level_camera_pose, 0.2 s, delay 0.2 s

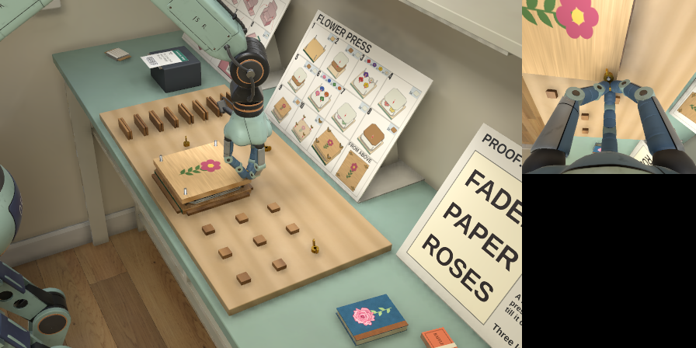R -6 752 1032, 1 100 1, 99 -1 13, 0, tips 0 -7 147, 8 5 147, -5 5 146. Base. Camera 1632, 2 59 81, 100 -3 0
R498688508501600501599499513000t500500500i500500500m500500500 B500500500

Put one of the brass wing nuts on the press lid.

R495688507501600500572500431000t500505497i492494495m505496497
